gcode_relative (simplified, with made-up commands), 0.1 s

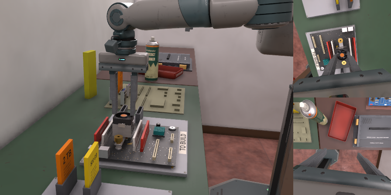R 474 -296 271, 0 0 -100, 0 -100 0, 128. L 525 635 111, 0 0 -100, 99 13 0, 41. Base. Camera 265 1342 411, 25 -91 -33, -96 -27 3

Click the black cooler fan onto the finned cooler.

T2 G91 G1 X0.1 Y0.0 Z-3.5
